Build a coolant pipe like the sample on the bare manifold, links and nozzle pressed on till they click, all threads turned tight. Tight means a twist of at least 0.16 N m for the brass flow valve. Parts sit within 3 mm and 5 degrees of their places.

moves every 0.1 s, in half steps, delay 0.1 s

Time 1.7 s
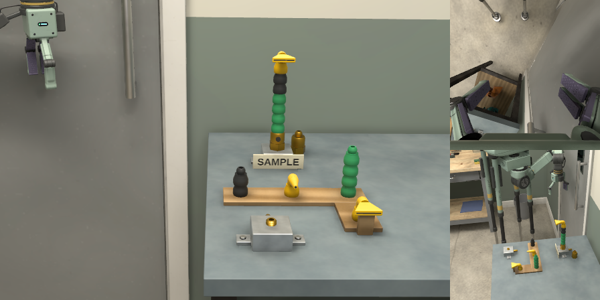C521 R408574539500600500457500590120e321532548

hold
B501498500
B505493500
B510486500
B515479500
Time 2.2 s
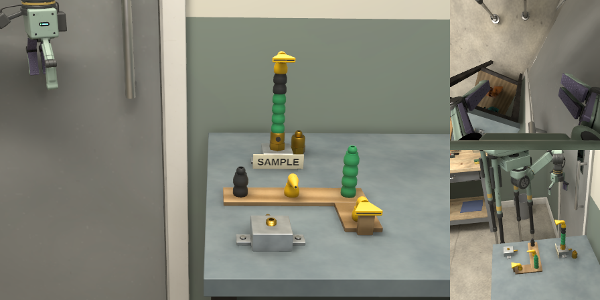C521 R410574538500600500457500590120e322532547

B519473500
B522469500
B525464500
B527461500
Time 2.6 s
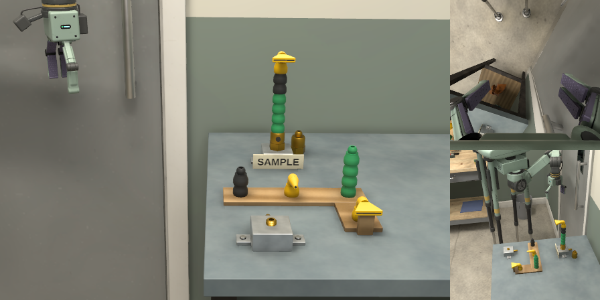C521 R423574531500600500457500590120e333532541

B529460500
B529459500
B528460500
B526463499
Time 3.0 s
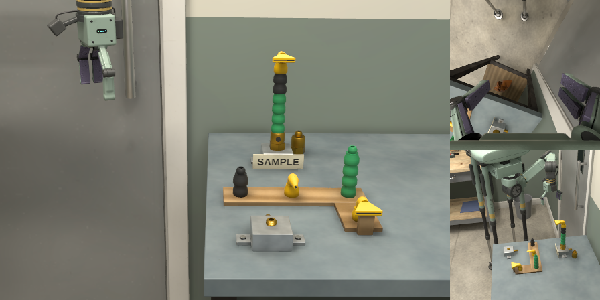C521 R442574521500600500457500590120e352532531

B524466499
B521470500
B518475501
B513482500
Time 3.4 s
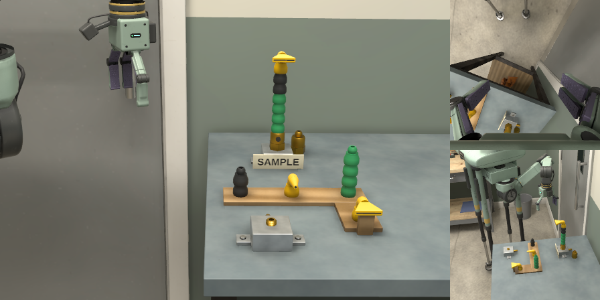C521 R457574512500600500457500590120e368532522

B508488500
hold
hold
hold
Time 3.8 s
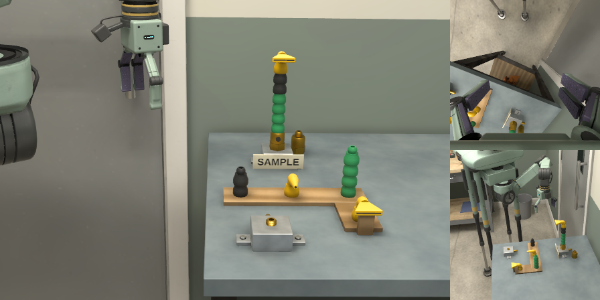C521 R462574509500600500457500590120e374532518

hold
hold
hold
hold
R511500510500484500494
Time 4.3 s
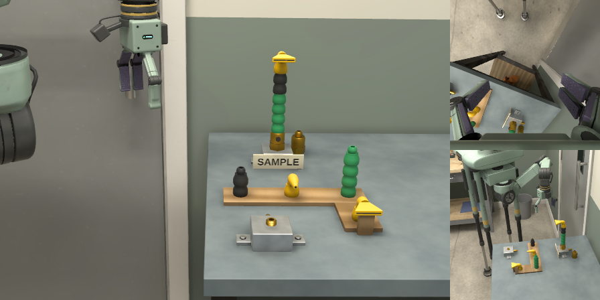C521 R461574510500600500457500590120e374532518

R522502522500466500488
R532502534500448500500e530498515
R541504543500432500486e539500520
R551506550500420500500e548504524
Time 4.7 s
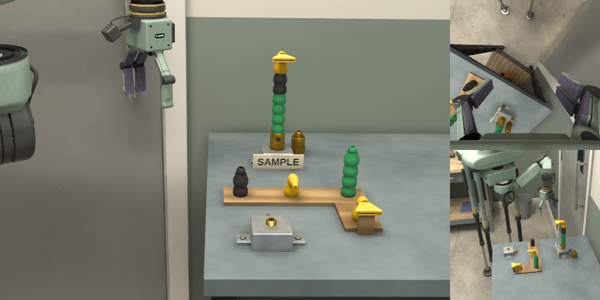C521 R466574514500600500437500578109e377531520

R555506552502412501493e552498522
R558508554503408499500e555506523
R556510553503410499490e552496517
R557510551501410498500e554494513
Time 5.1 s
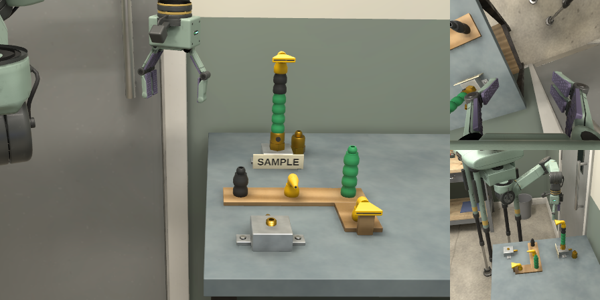C521 R477575525499600500403499526096e389531524

R560510550501408498490e557502515
R563512547503410499500e561500513
R564512546503408499491e563496509
R564510541503410499500e563510512
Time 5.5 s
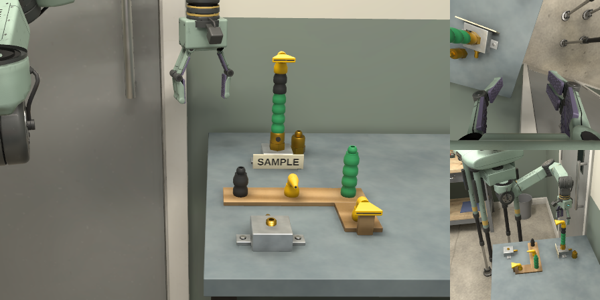C521 R490578536499600499409499459083e402530528

R565512539501410498491e566512511
R568514539501408498500
R569512537503408499491
R569510532503412499500
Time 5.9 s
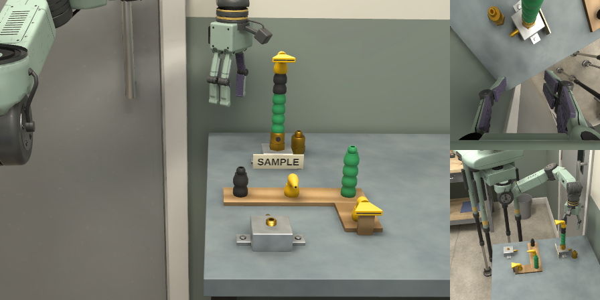C521 R504581544499600499455499411070e416532529

R571512529503412499491
R573516523503408499500
R576518513503408499500
R572522498501410498500
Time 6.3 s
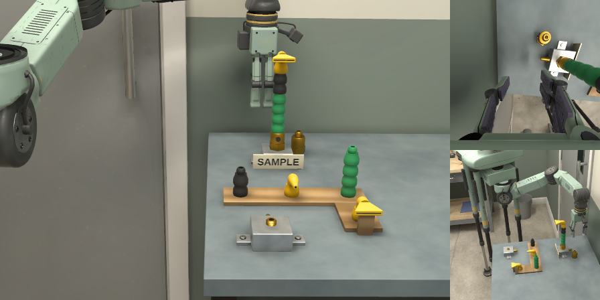C521 R519583550499600499521500402058e433531527

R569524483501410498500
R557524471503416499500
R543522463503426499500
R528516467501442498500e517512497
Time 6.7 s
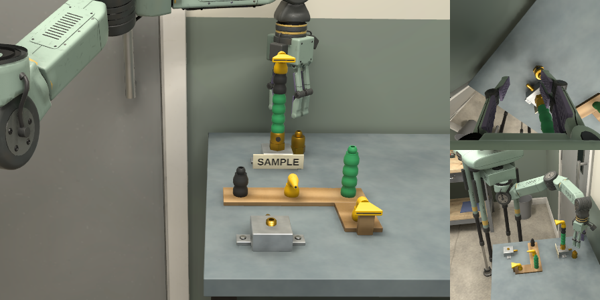C521 R534588548499600500576500435058e447533524

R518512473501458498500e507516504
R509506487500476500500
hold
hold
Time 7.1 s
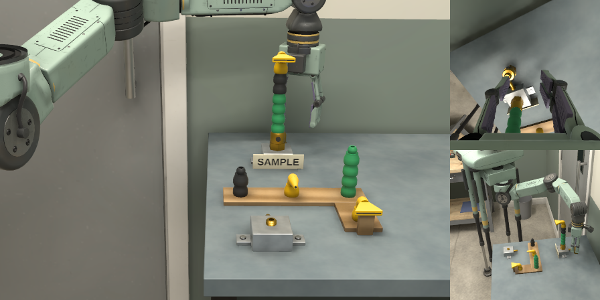C521 R538591542500600500593500463058e450535523

hold
R504488511
R504476520500498500500
R491480522500494500500
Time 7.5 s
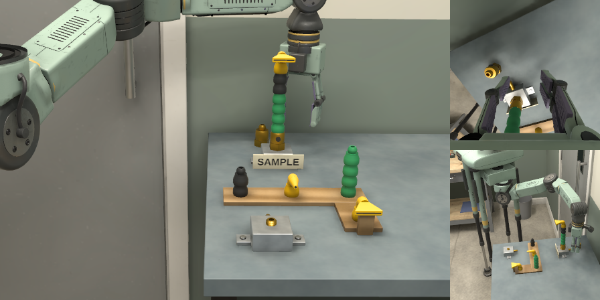C521 R538590543500600500593500464058e450535523

R473490522500494500500
R453504517500494500500
R445516508
R449518504500496500500e442508522
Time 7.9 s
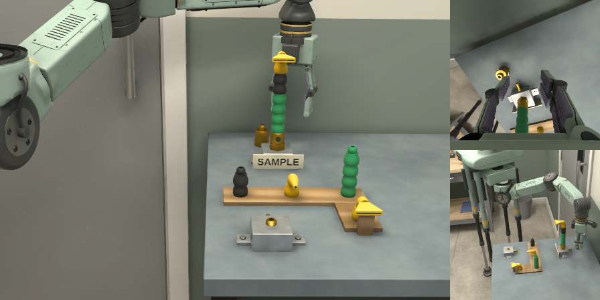C521 R533588547500600500595500468058e446533524

R463512502500496500500e459520520
R482508500
hold
R500500500
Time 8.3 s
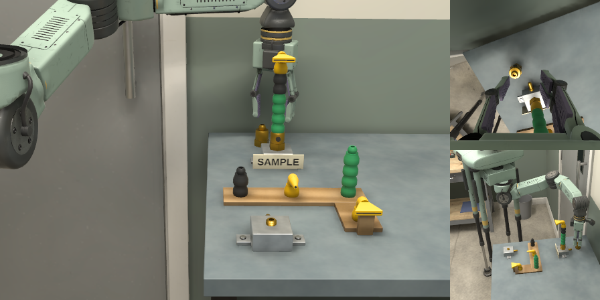C521 R525591548500600500595500470058e437536528

hold
R500500500498502499500
R495498502500516500500
R489498504500532500500
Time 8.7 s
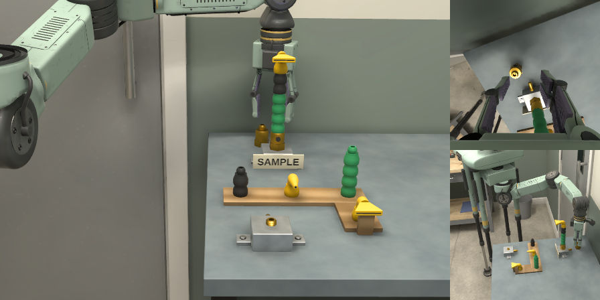C521 R525591548500600500595500469058e437536528

R485496504500550500500
R482494504500566500500
R477494506500578500500
R474494507500586500500
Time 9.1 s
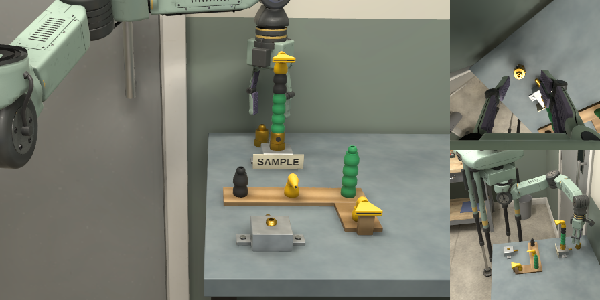C521 R522590549500600500579500439058e434537529

R474494507500588500500
R476494508500590500500
R475494505499588502500
R475494505499588502500
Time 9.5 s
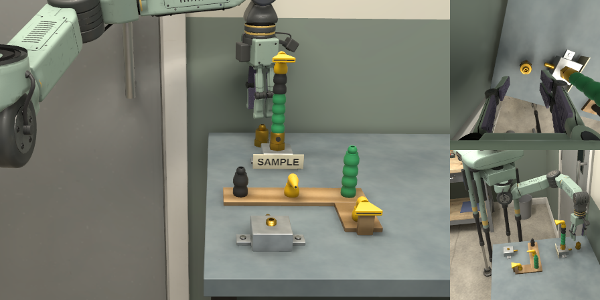C521 R516588550500600500525500403058e429539531

R474494507500590500500
R474492507500590500500
R476492508500588500500
R479494507500590500500
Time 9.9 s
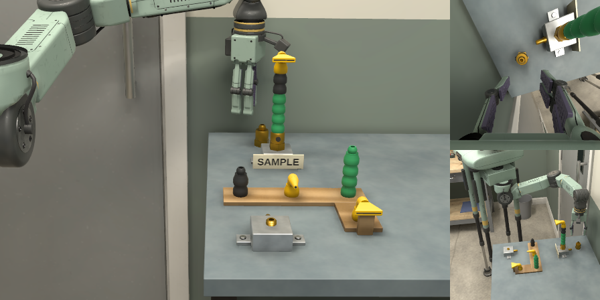C521 R511587552500600500460500408058e424541532

R489500504500590500500
R503504499500590500500
R515508496499588502500
R522508496502590501500
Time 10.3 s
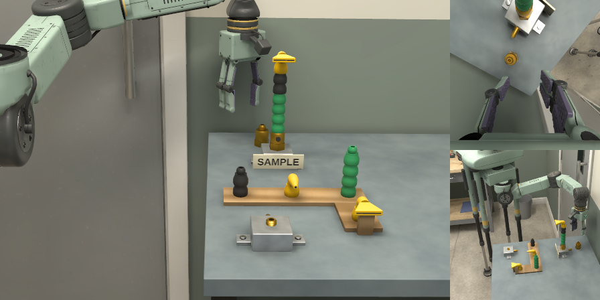C521 R508587552500600500412500453058e422543533

R526508497502584501500
R526508497500572500500
R526510497500558500500
R524510496500542500500
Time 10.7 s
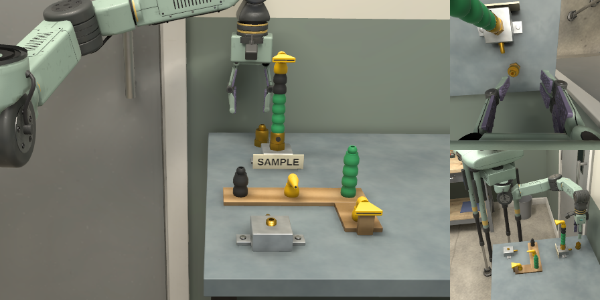C521 R514588552500600500401500512058e427546533

R524508496500524500500
R521506497
R514504498
R509504500
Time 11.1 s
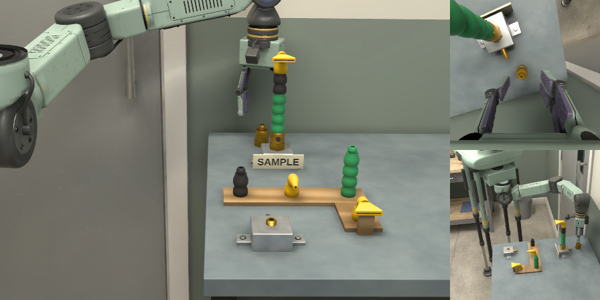C521 R519590551500600500405500532058e432547532

hold
hold
hold
R502512496500498500500
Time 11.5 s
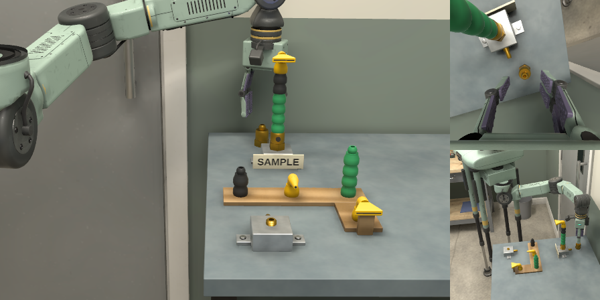C521 R520591551500600500405500532058e433548532

R503526495500498500497
R502542496
R501550498500498500491
R500550500
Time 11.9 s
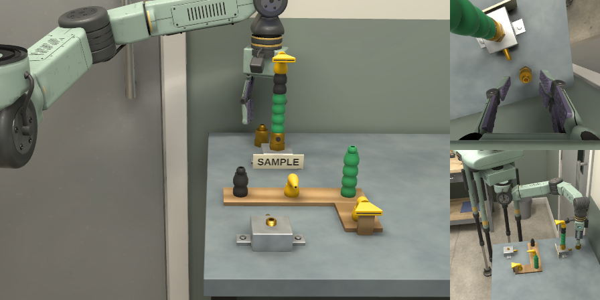C521 R520596550500600500405499531055e433550533

R500542500500500500494
R500530500
R500518500
hold
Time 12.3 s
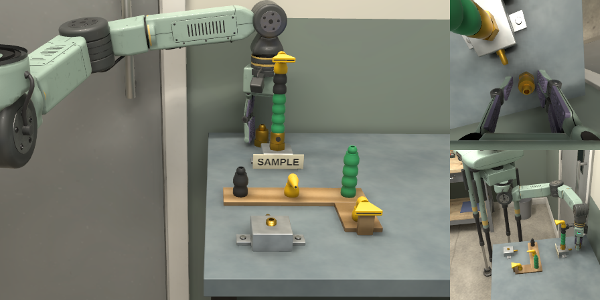C521 R520605550500600500405499530046e432554534

R500504500
R500500500500500500460
R500500500500500500460
R500500500500500500460
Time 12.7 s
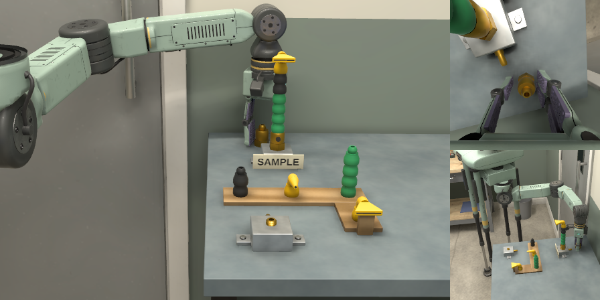C521 R520606550500600500405499530043e432555534

R500500500500500500464
hold
hold
hold
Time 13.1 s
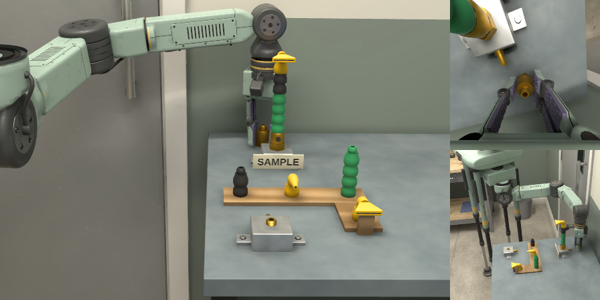C521 R520606550500600500405499530029e432555534

hold
hold
hold
R500484500
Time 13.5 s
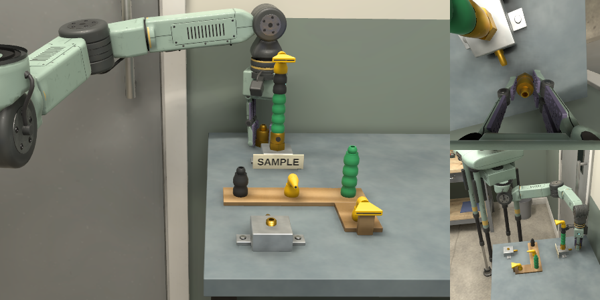C521 R520606550500600500405499530028e432555534

R495470497500498500500
R472470488500482500500
R450476475500464500500
R433474455498444499500
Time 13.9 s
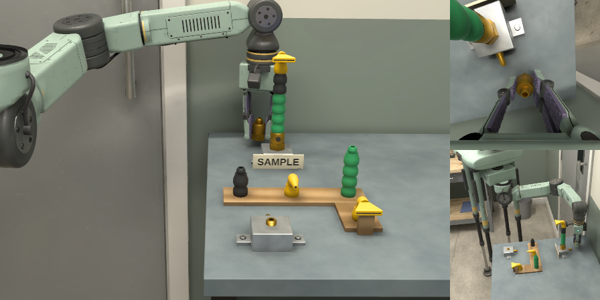C521 R516601548500600501402500522028e430553534

R426472434498428499500
R438470418500416500500
R454468403499404502500
R474470395497400501500
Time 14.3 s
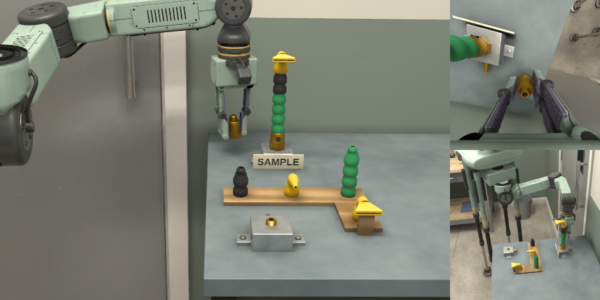C521 R503595534501600501406501467028e414548534

R491472393497402501500
R505474391497402501500
R514476391497402501500
R519476391498402499500
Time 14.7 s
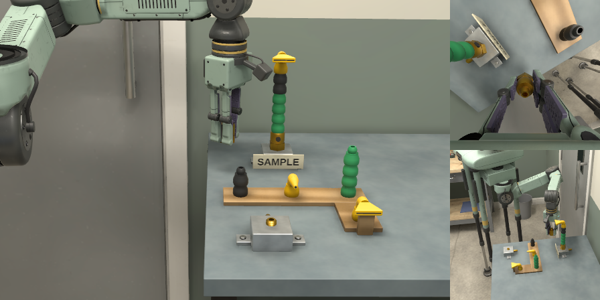C521 R501590511500600501452501412028e413537531

R520478394498406499500e546464485
R520480394498406499500e554486491
R519482395498406499500e559490489
R519488395500408500500e564492488
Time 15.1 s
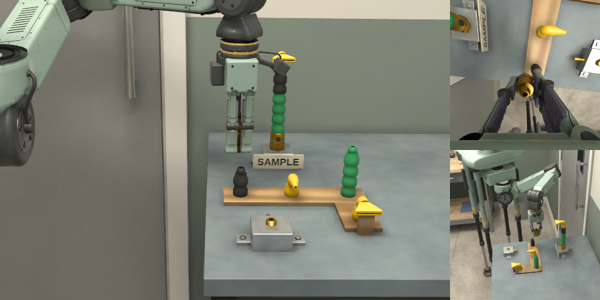C521 R505585488500600500521500402028e423529528

R519496395498408499500e574500486
R524506398498406499500e587520488
R530516399498404499500e599534485
R534522405500408500500e602538480
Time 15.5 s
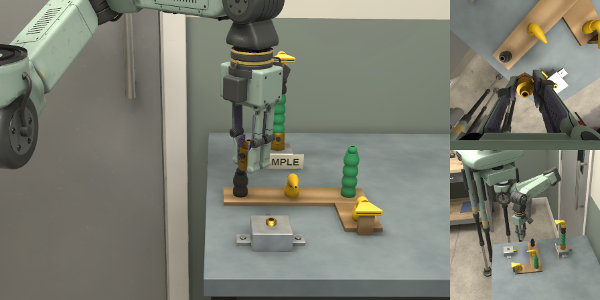C521 R510585466500600500579500438028e438529525

R533522416500416500500e584516471
R525518432498428499500e564508471
R518512451498446499500e546516480
R512506472498466499500e529514487
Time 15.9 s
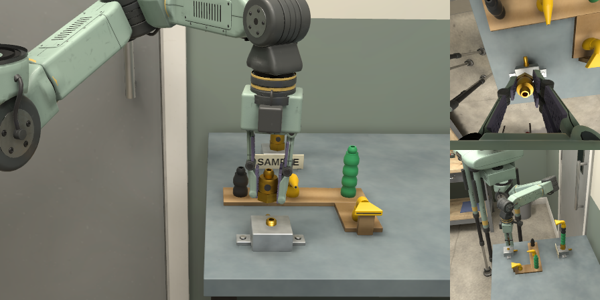C521 R516590449500600500600500491028e457533519

R505502489500484500500
hold
hold
R500500500
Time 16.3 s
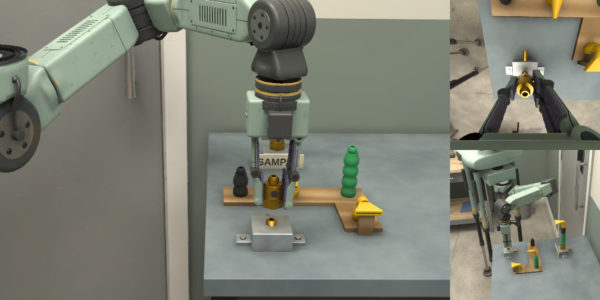C521 R517590446500600500600500502028e461535517

hold
R500502500
R500508500
R500516500
R500522500
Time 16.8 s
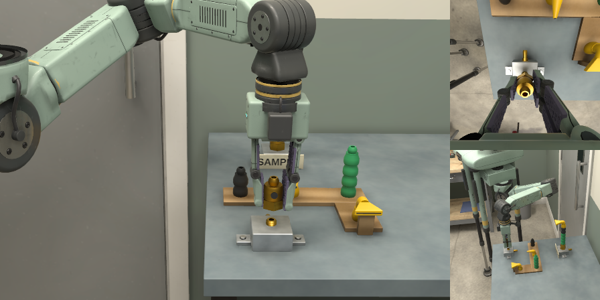C521 R517591446500600500600500502028e461535517

R500524500
R502518501
R502514501
R500510500
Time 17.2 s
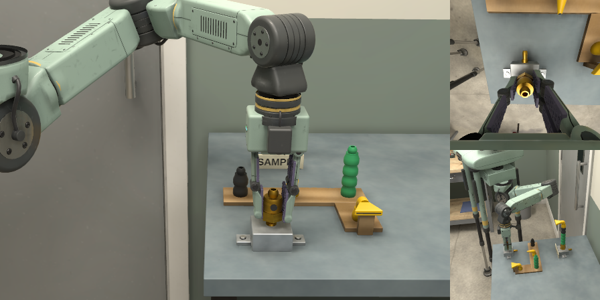C521 R517596446500600500600500502028e461537518

R503510499500512496500
R503508499499554497500
R503508499499594497500
R503508499499614497500e512546508
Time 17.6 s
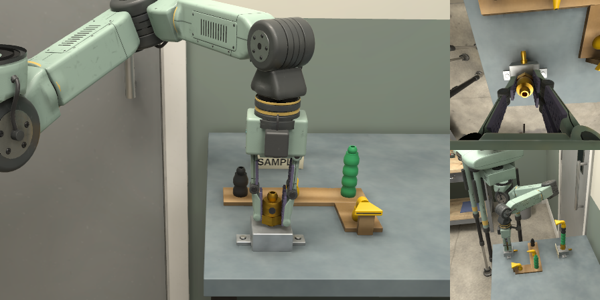C521 R517597446499600500599501486028e462539518

R503506499498616499500e512548508
R501506498498618499500
R500506500498620499500
R500506500498616499500
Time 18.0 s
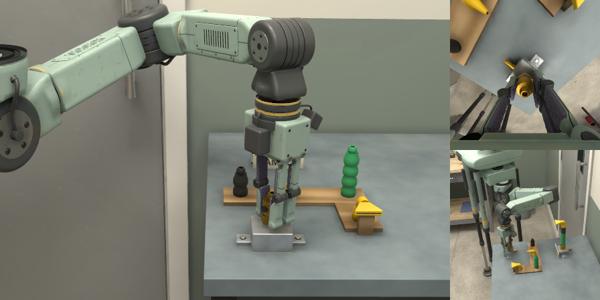C521 R517597446500600500554500416028e465547519

R500506500498618499500e498510504
R500506500498620499500
R500506500498618499500e502514501
R500506500499618502500e496496503
